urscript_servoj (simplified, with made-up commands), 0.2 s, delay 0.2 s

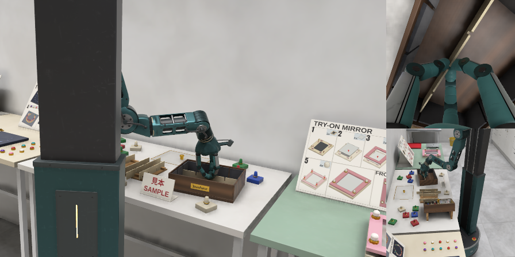R joints 77 8 87 33 -68 115, 222 -398 41, -1 -14 -99, -94 35 -5, 0, tips 0 -10 152, 6 4 152, -6 4 151. Torso joints 823. Base. Camera -1104 -286 538, 97 -3 -23, -1 -100 6
servoj([1.3465, 0.1483, 1.5228, 0.5829, -1.1794, 2.0122])
rq_move(255)
set_thumb([0.000, -0.010, 0.152])
set_index([0.006, 0.004, 0.152])
set_middle([-0.006, 0.004, 0.151])
set_torso([0.823])
set_base([0.000, 0.000, 0.0000])

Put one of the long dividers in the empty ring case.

servoj([1.3455, 0.1494, 1.5374, 0.5797, -1.1931, 2.0226])
rq_move(245)
set_thumb([0.000, -0.013, 0.153])
set_index([0.009, 0.005, 0.152])
set_middle([-0.009, 0.005, 0.152])
set_base([0.000, 0.000, -0.0004])
